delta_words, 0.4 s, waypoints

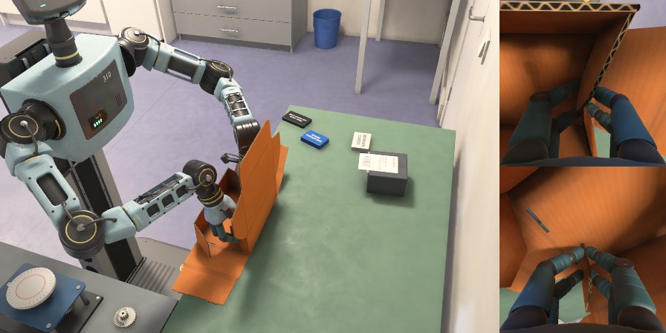R -107 935 789, 31 94 -13, 71 -14 69, 0, tips 18 -4 131, 19 11 133, -19 10 131, -19 -5 128. L -58 950 980, -1 100 0, 36 0 93, 0, tips 18 4 130, 19 -10 130, -19 -2 128, -19 12 129. Base. Camera 1770, -4 65 75, 100 7 0

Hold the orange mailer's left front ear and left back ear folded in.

R left 6 up 49 away 1 tipnear 4 ccw 17 tipleft 4 open 38t500475500i500522498m500523500r500470501 L down 15 away 1 tipaway 0t501490496i500517493m500509495r500490496 B500500500
